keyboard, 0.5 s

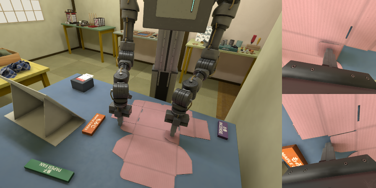R -83 574 566, -3 100 -5, 97 2 -25, 0. L 196 564 497, -7 98 -17, 97 3 -25, 0. Base. Camera 586, 3 55 83, 100 -6 0

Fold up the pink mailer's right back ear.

R> d8 r24 s2
